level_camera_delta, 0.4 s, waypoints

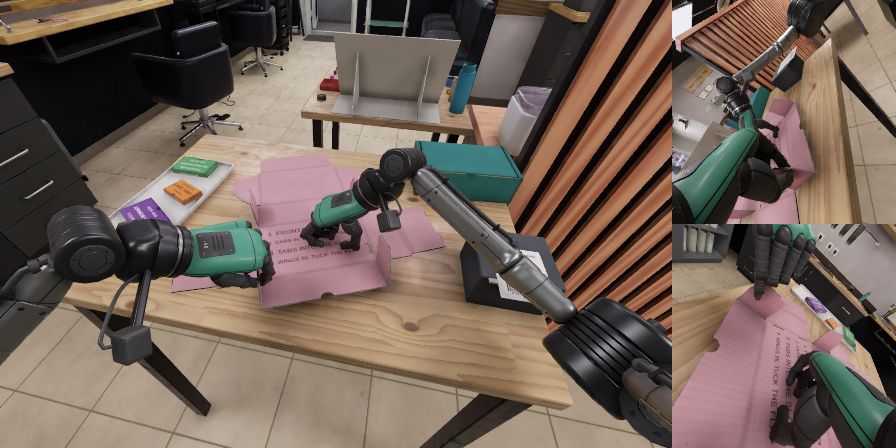R 0 437 382, 0 100 1, -99 -1 12, 17, tips 15 24 104, 17 68 105, 7 44 73, -9 41 64, -22 39 58. L -112 378 265, 7 95 29, -92 18 -35, 0, tips 15 -41 123, 17 -52 124, 7 -45 63, -10 -42 56, -22 -41 51. Base. Head -6 34. Camera 433, 1 69 72, 100 -2 0

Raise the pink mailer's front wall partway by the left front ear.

R501509500499500499508t503494510i498508511m500500499r500500500l501500501 L500500501500500500501t507470485i506528483m500500500r500500500l501500500 B500500500
